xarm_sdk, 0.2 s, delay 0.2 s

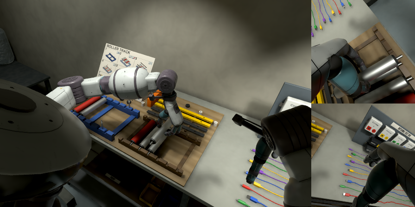R 635 -257 320, 0 0 -100, 100 0 0, 119, tips 21 -14 152, 30 130 154, 6 130 155. L 682 168 126, -9 38 -92, -22 89 39, 28, tips 22 -34 153, 30 -82 154, 5 -82 154. Base. Camera 128 -288 795, 59 56 -59, 72 -70 6
right.set_servo_cartesian([635.5, -257.2, 319.5, 180.0, -0.1, 90.0])
right.set_gripper_position(850)
right.move_thumb(21.3, -13.6, 151.9)
right.move_index(29.9, 129.6, 153.6)
right.move_middle(5.8, 130.2, 154.5)
left.set_servo_cartesian([682.1, 168.0, 126.0, 156.8, 0.3, -166.2])
left.set_gripper_position(198)
left.move_thumb(21.6, -33.6, 152.6)
left.move_index(29.5, -81.5, 154.3)
left.move_middle(5.3, -82.0, 154.2)
base.move(0.0, 0.0, 0.0)

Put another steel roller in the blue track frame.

right.set_servo_cartesian([635.2, -256.3, 319.8, 180.0, 0.0, 90.0])
right.move_thumb(21.2, -13.5, 151.9)
left.set_servo_cartesian([654.7, 268.3, 144.1, 156.5, -0.1, -166.2])
left.set_gripper_position(94)
left.move_thumb(23.6, -55.9, 146.1)
left.move_index(29.2, -66.6, 150.1)
left.move_middle(5.7, -74.4, 151.8)
base.move(-0.1, 0.1, 0.0)
